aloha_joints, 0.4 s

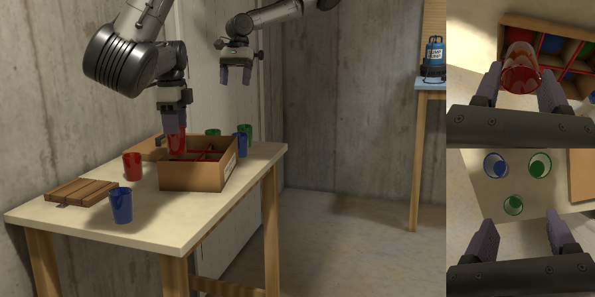R joints -2 62 -40 125 55 -64 -45, 270 -275 215, 0 31 -95, 100 2 0, 65. L joints 20 31 -73 115 28 -91 87, 269 94 159, -1 1 -100, 23 -97 -1, 50. Torso joints 630. Base. Camera -323 1009 426, 43 -85 -29, -90 -44 -5
[0.356, 0.540, -1.276, 2.005, 0.497, -1.592, 1.522, 0.53, -0.041, 1.085, -0.699, 2.181, 0.957, -1.109, -0.789, 0.69, 0.630, 0.000, 0.000, 0.000]

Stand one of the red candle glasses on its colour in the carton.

[0.340, 0.534, -1.281, 1.951, 0.478, -1.539, 1.506, 0.49, -0.041, 1.086, -0.699, 2.181, 0.958, -1.108, -0.789, 0.69, 0.630, 0.000, 0.000, 0.000]
